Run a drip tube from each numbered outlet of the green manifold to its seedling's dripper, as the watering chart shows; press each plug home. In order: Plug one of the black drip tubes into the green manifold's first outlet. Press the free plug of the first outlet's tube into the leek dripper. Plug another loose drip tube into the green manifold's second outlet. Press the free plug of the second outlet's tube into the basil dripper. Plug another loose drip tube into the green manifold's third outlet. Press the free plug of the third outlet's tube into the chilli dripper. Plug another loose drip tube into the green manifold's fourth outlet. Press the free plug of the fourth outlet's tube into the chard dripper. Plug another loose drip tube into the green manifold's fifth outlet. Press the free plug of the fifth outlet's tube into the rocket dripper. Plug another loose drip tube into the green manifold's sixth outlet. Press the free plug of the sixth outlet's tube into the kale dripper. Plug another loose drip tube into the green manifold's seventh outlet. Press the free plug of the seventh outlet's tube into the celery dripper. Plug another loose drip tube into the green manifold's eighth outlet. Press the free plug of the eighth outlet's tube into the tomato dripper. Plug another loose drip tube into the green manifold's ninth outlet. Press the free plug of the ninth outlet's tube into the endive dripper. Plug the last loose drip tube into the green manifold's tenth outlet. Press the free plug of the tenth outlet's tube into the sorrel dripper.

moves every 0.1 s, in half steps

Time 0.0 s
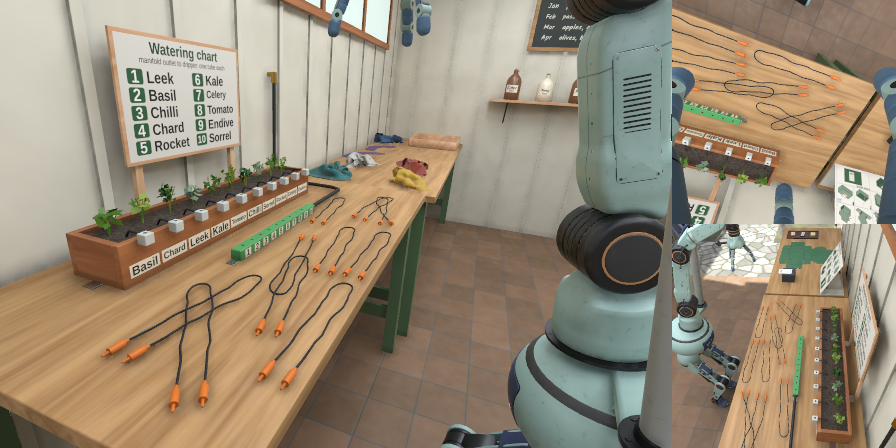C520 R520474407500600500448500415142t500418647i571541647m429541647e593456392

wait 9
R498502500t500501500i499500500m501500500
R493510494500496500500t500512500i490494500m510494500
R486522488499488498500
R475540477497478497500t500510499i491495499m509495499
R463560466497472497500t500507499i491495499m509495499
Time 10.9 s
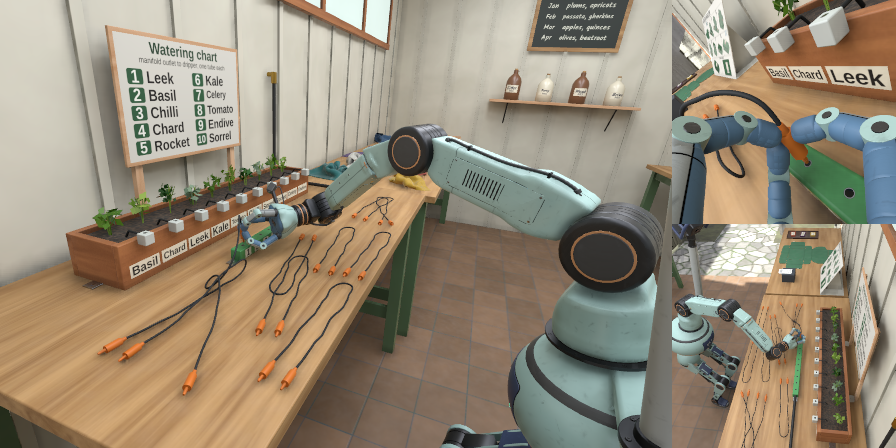C520 R446583462417512445481586547007t500489630i513507632m491500631e547524445

R497510495
R497508495
R499506498
R500506500
hold
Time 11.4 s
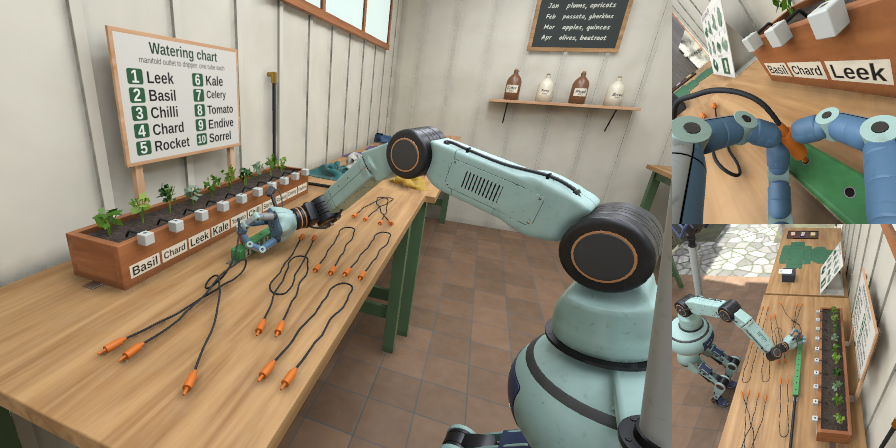C520 R446585461417512445481586548007t500489630i513507632m491500631e547525445

R500502500
R500502500
hold
R500502500
R500506500
R500512502
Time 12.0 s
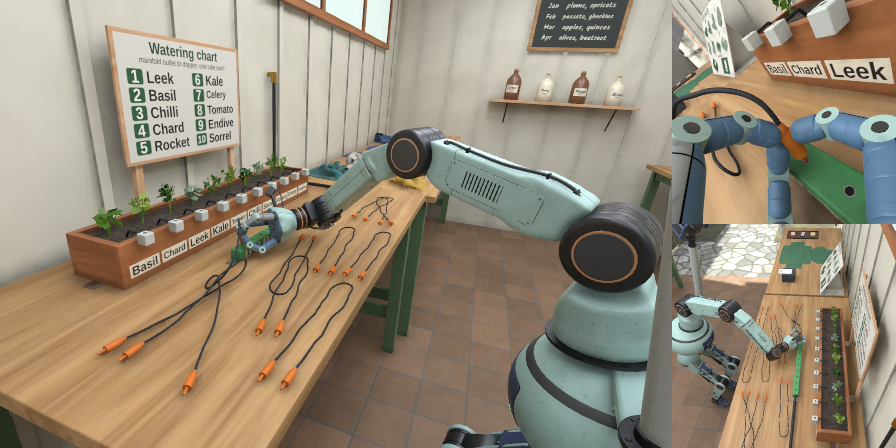C520 R446586461417512445481586548008t500489630i513507632m491500631e547526445

R500516502t500504498i489492492m510502495
R500522502t500505497i487492491m511502494
R500526500t500507496i486492490m512502493
R500528502i486494490m511503494
R498526501i486495491m511501492
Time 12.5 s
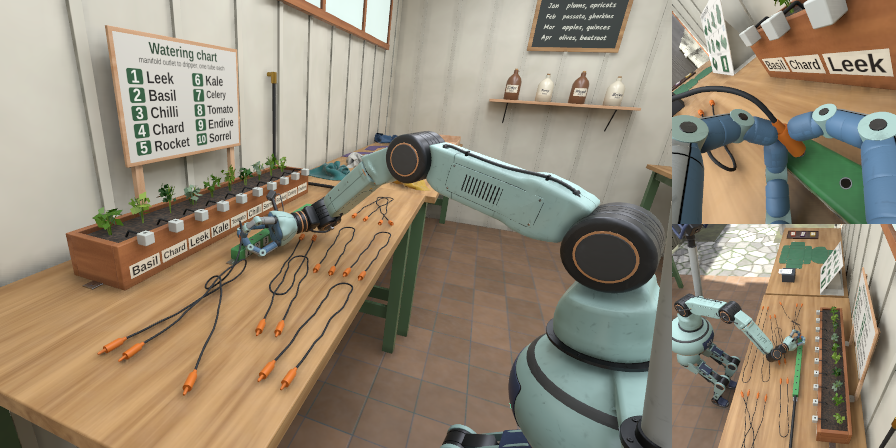C520 R446588461417511445480586548009t500486631i514504632m492497630e546528446

R498524501t500508495m510502493
hold
hold
hold
R498512500t500504498i492498496m505501497
R500504500t500501500i499500500m500501500
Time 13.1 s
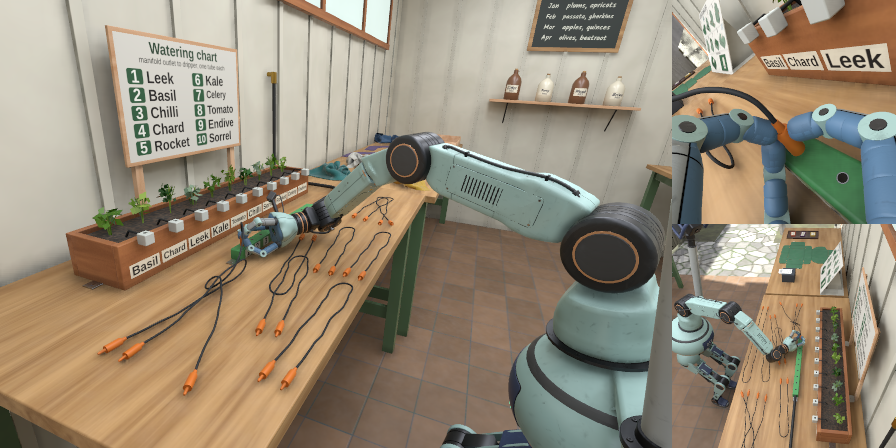C520 R447589461417512445481586548009t500486631i514504632m492496630e546528446

R500500502t500498500i502501500m498501500
R501494504t500496500i503502500m496502500
R504488507t500496500
R507484512
R517482515t500501500i499501500m495506501
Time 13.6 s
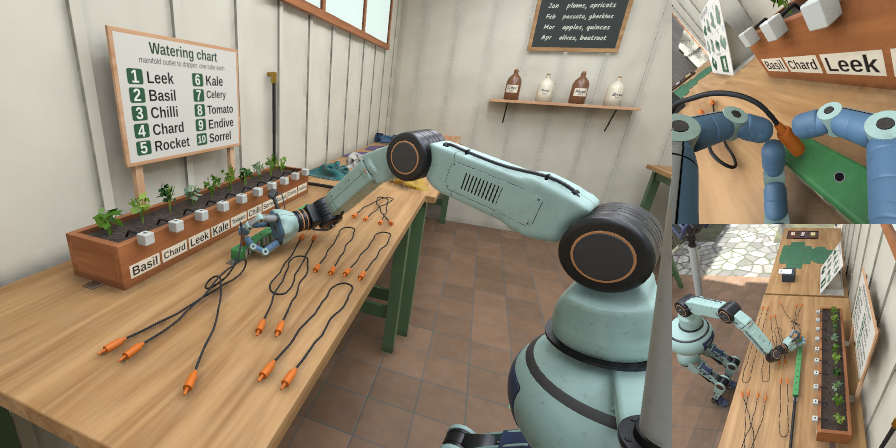C520 R447587463417512445481586548016t500482631i517506632m488498630e547527446

R528478520t500501501i499502500m496508502
R545472526506502500500i499502500m497509502
R558466531515502498500i499502500
R567450538535496501500m500504501
R567436536553488503500t500499500m500502501
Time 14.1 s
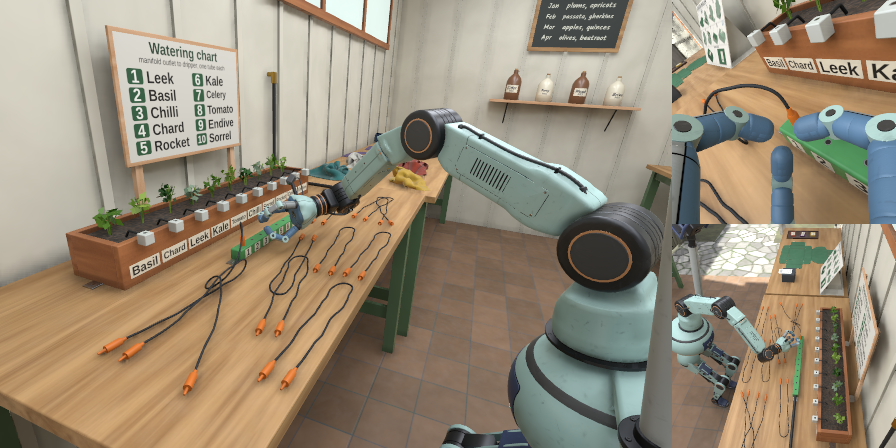C520 R460578471417519448481579559019t500483632i516508632m485507632e555513448

R548436508563478506500
R525448475564466508500
R507464442564456508500
R500474419560452507500
R497480406556448508500
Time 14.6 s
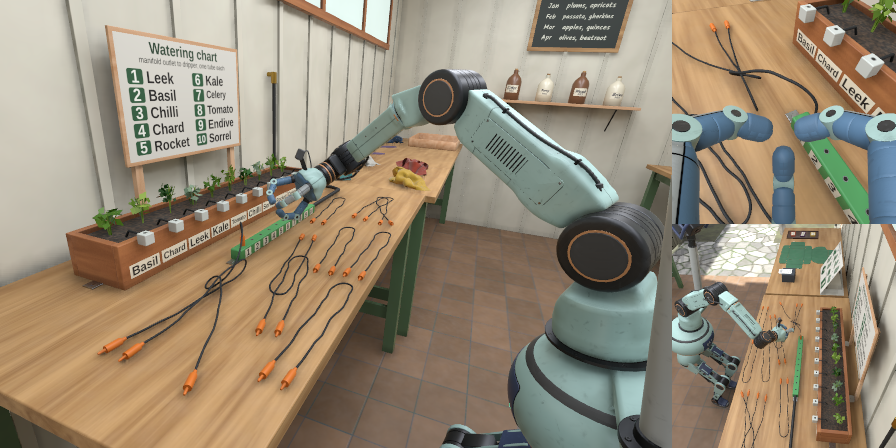C520 R467567462431545443453534582020t500482632i516509632m485509633e559495439

R498482402551444511500
R496486402548442512500
R494488403547442512500
R494488402544440513500
R494488402542438515500
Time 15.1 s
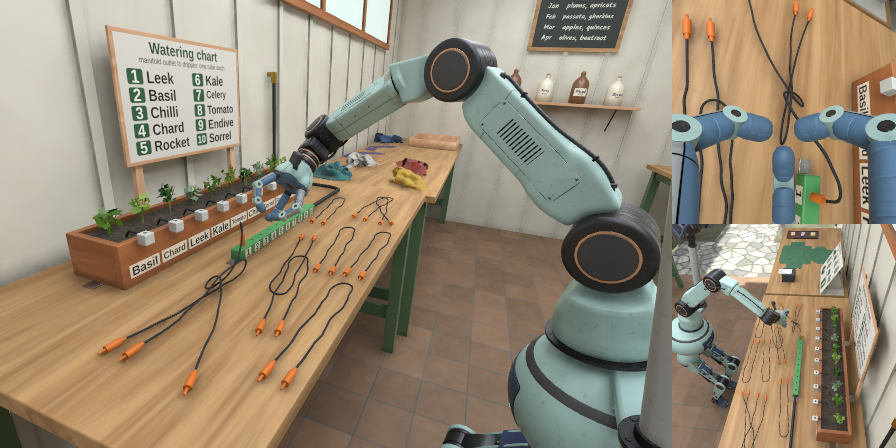C520 R467563435457566438415493552020t500482632i516509632m485509633e556485424

R494490402539438516500
R495492404537438518500
R494490403535436517500
R494490403534434519500
R494492403532434519500
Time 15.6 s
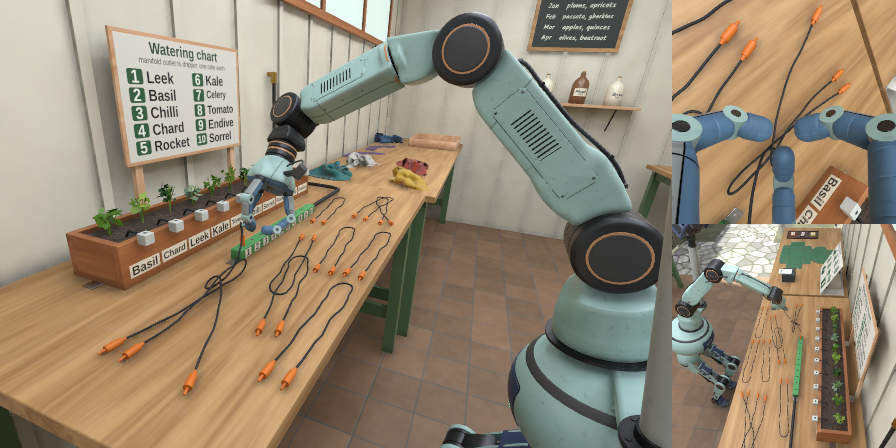C520 R466561409479581446406469489020t500482632i516509632m485509633e554479410

R495494404530434518500
R495494404528434520500
R494494403528432520500
R495494404526432519500
R495494404524432519500
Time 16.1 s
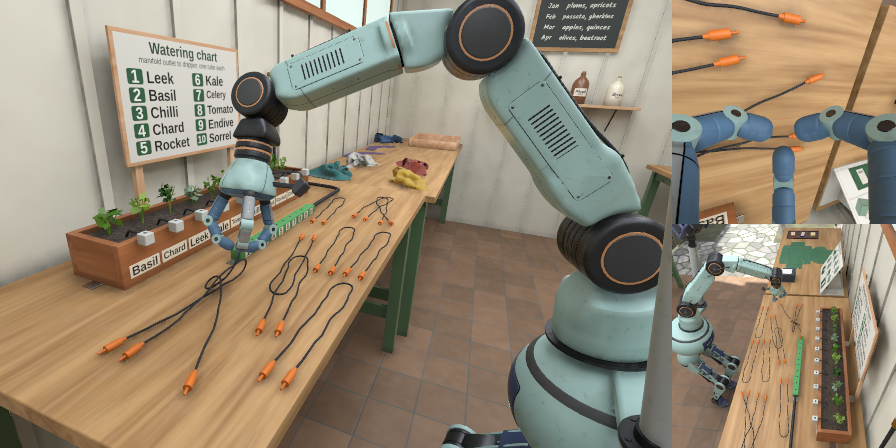C520 R465560383493592461440465428020t500482632i516509632m485509633e553477397

R495494404524432519500
R494494403524430520500
R495496404522432520500
R495496406522434518500
R495496412520438518500
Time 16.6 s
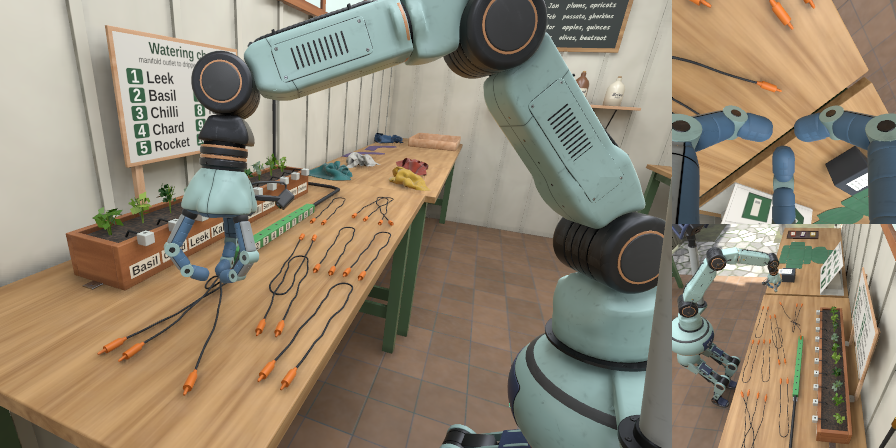C520 R464559357495598479502479402020t500482632i516509632m485509633e551476383

R496498425517448515500
R499496448512462511500
R500498469507478506500
R500500485503490503500
hold
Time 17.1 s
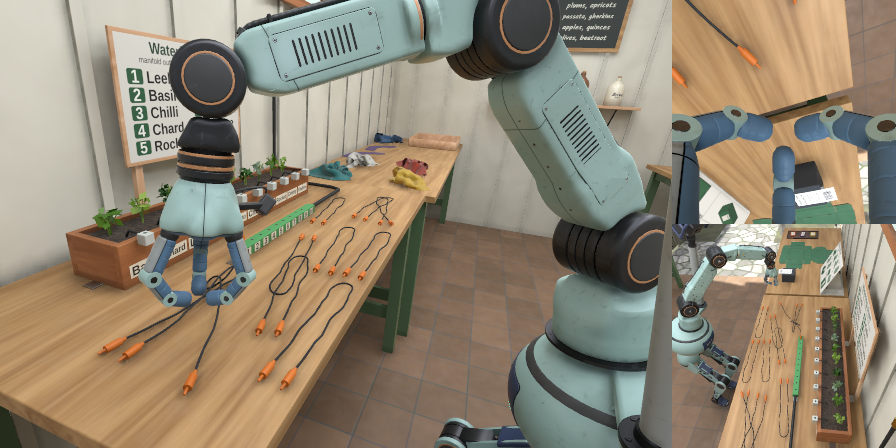C520 R463558345492599488534491406020t500482632i516509632m485509633e551477376

hold
hold
B503498502
B511492508
B521485517
B532478525
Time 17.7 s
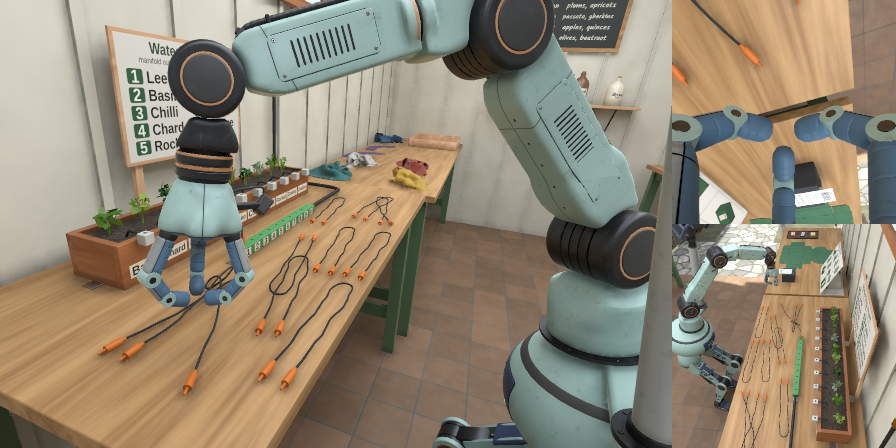C520 R463559346492599488536491407020t500482632i516509632m485509633e549477380

B540472530
B543470532
B542471532
B539474530
R500500498 B532478525
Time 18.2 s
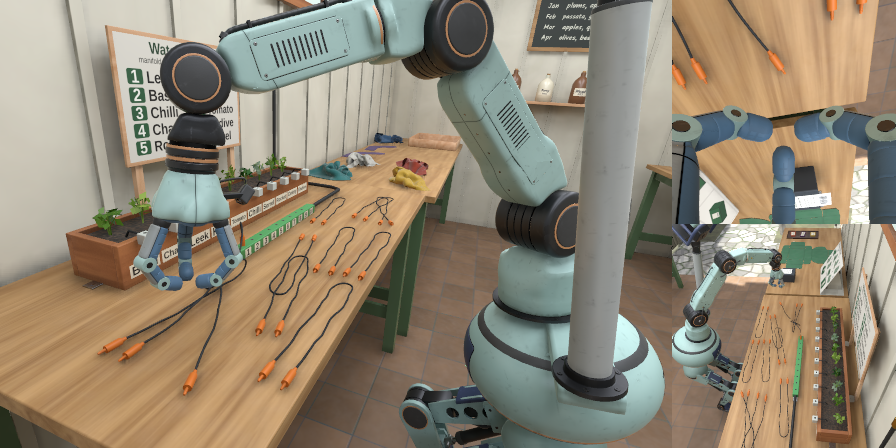C520 R457558354494599486547491412020t500482632i516509632m485509633e538477398

B522484517
B511492508
hold
hold
hold
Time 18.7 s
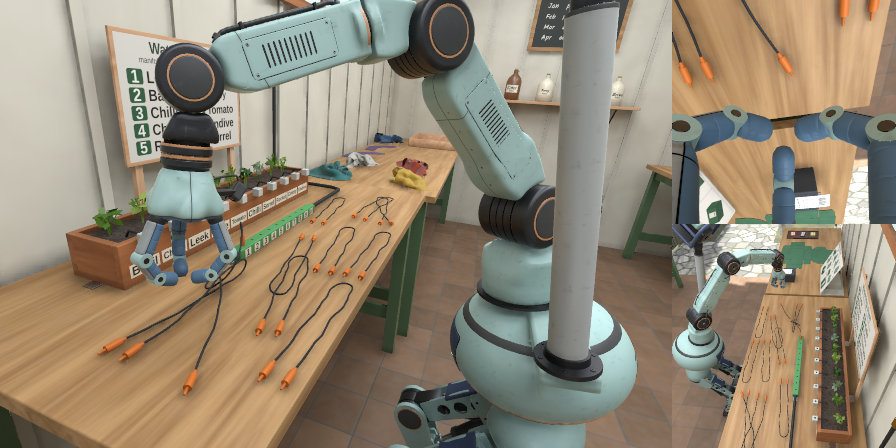C520 R455559356494599486549491414020t500482632i516509632m485509633e535477402

hold
hold
hold
R500510500t500498500i502502500m498502500
R500524500t500496500i504503500m496503500
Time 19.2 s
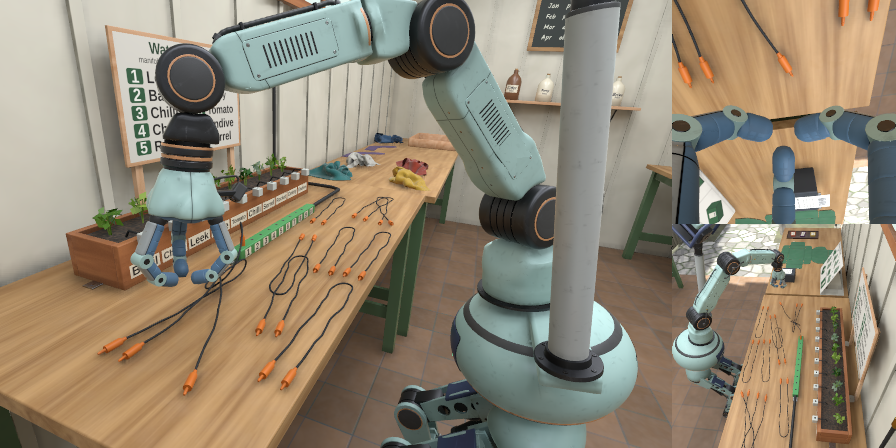C520 R455559356494599486549491414021t500481632i516509632m484509633e535477402

R500548498500500498500
R500568498
R500584498500500498500
R502594499
R502588499500502502500
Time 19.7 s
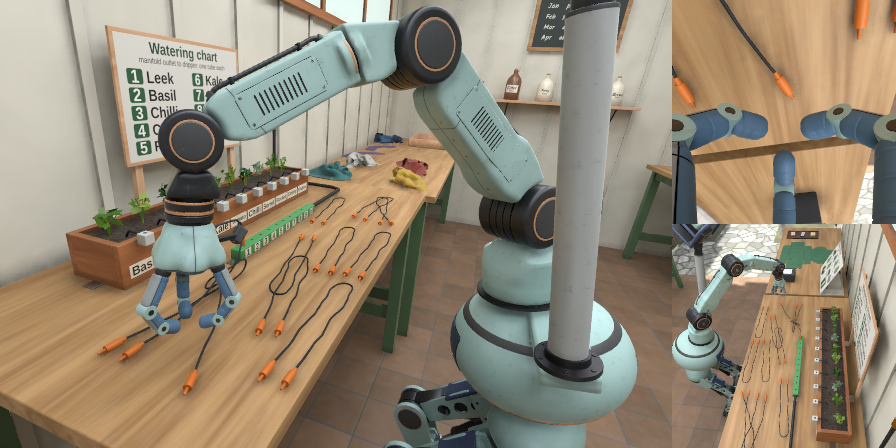C520 R455578356496599487549490414029t500478632i519511632m481511633e530482400

R502578499
R500554500
R500532500500500502500
R500514500
hold
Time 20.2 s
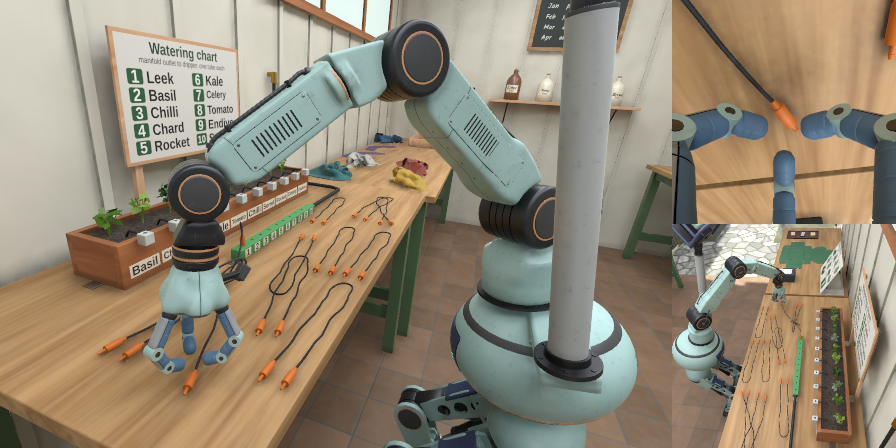C520 R455591356494599486549491413029t500478632i520511632m481511633e527486399

R500500500
hold
R500502500
R496518501
R492536500500496500500
R492544500500494500500
R494542499500494500500
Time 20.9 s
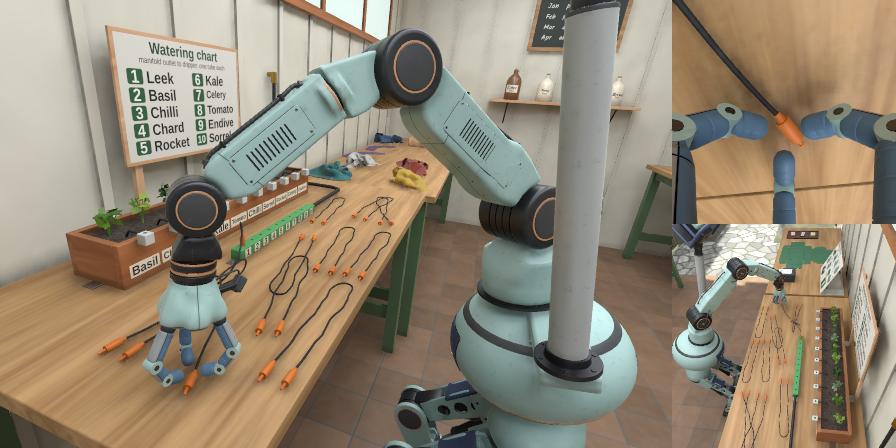C520 R454598356495599486551491414029t500478632i520511632m481511633e524490398

R496524499
R498510500
hold
Rt500498502
Rt500504502i497498501m504497500
hold
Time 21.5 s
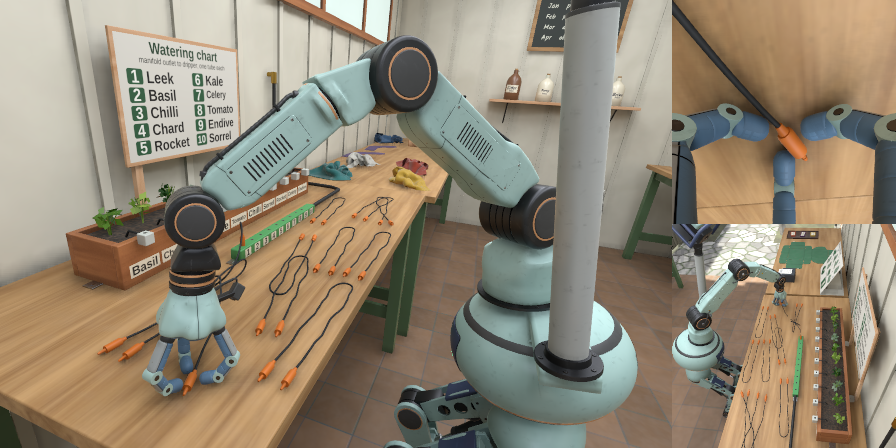C520 R453600356495599486552491415027t500479631i519511632m481511633e523491398

Ri497498501m504497500
Rt500503501i496497501m505498500
Rm505498500
Rt500503501i496497501m505498500
Rt500503500i501500500m500500499
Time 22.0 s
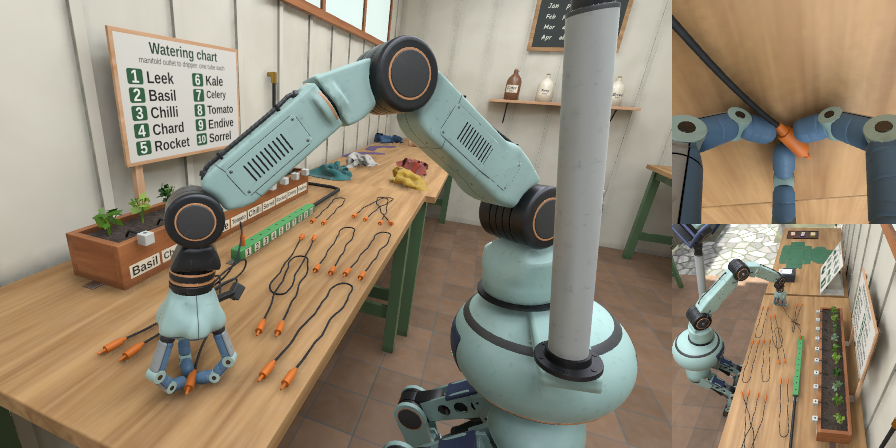C520 R453600356495599486552491415015t500485632i514508633m487507633e523491398

Rt500499500i499500500m502499499
Rt500502498i494497497m507497496
Rt500505497i490494494m512494493
Rt500508495i487493491m514492490
Ri487493492m513494491
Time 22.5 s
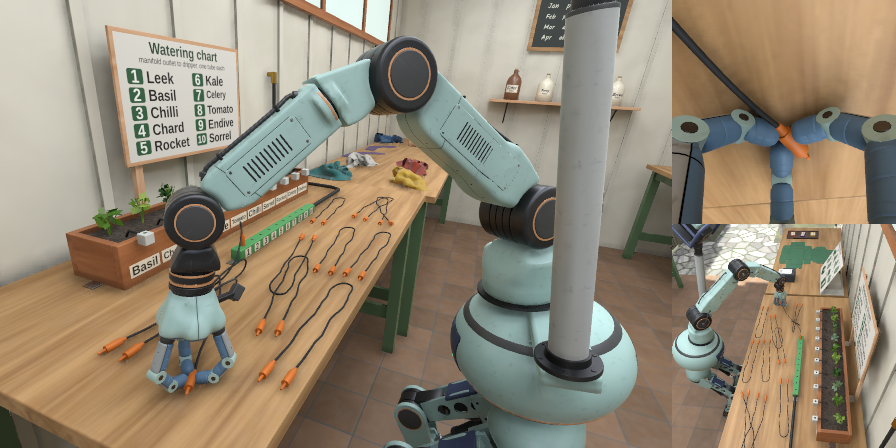C520 R453601356495599486552491415009t500488630i513507631m490503631e523492398

hold
Rt500506497
R500502500
R500500500
R500490500498504501500
